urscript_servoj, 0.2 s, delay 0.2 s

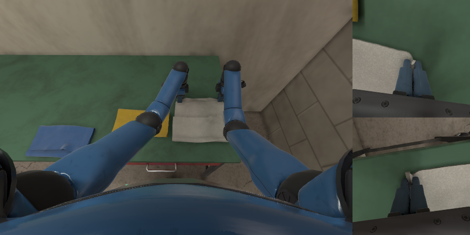R joints 5 36 68 0 -108 -97, 623 -267 836, -7 0 -100, -100 -3 7, 7. L joints -23 45 52 1 -100 -67, 618 -22 836, -6 0 -100, 100 -1 -6, 7. Torso joints 623. Base. Head 0 60. Camera 96 0 1532, 50 0 -87, 0 -100 0
servoj([0.0926, 0.6320, 1.1890, -0.0036, -1.8874, -1.6936]) # right
rq_move(236) # right
servoj([-0.4061, 0.7816, 0.9134, 0.0240, -1.7523, -1.1665]) # left
rq_move(237) # left
set_torso([0.623])
set_base([0.000, 0.000, 0.0000])
set_head([-0.0009, 1.0509])

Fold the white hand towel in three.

servoj([0.0924, 0.6267, 1.1877, -0.0055, -1.8878, -1.6941]) # right
rq_move(235) # right
servoj([-0.4083, 0.7741, 0.9208, 0.0235, -1.7557, -1.1638]) # left
rq_move(236) # left
set_base([0.000, 0.000, -0.0001])
